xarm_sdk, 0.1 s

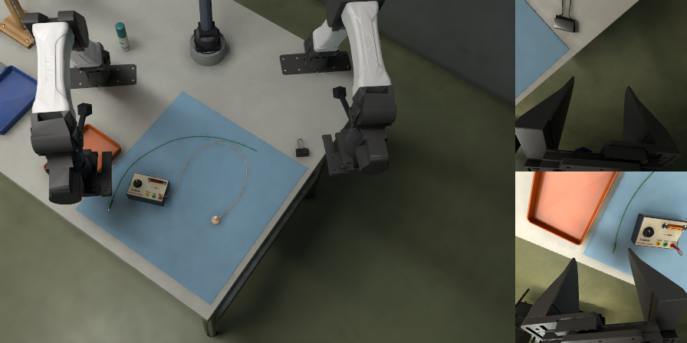R 398 -294 115, -4 2 -100, 1 100 2, 75. L 397 293 107, 0 -1 -100, 0 100 -1, 75. Camera 941 -39 1181, -42 10 -90, 12 99 6
right.set_servo_cartesian([398.0, -294.0, 115.4, 179.1, -2.4, 179.4])
right.set_gripper_position(850)
left.set_servo_cartesian([397.5, 293.4, 107.3, -179.5, 0.1, -179.8])
left.set_gripper_position(850)

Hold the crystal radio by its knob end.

left.set_gripper_position(696)
